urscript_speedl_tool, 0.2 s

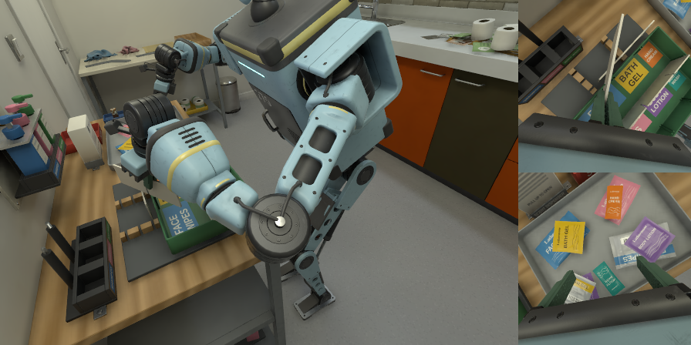R -440 418 1059, -42 91 -4, -8 1 100, 110. L -296 389 525, -37 90 23, 52 -1 85, 3. Base. Camera 1352, -5 59 81, 100 9 0

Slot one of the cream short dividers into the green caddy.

speedl(in_tool([0.000, 0.000, 0.000, 0.00, 0.00, 0.00]), a=5) # right
rq_move(0) # right
speedl(in_tool([-0.011, 0.094, -0.003, 0.32, 0.02, -0.62]), a=5) # left
rq_move(254) # left
set_base([0.000, 0.000, 0.00])
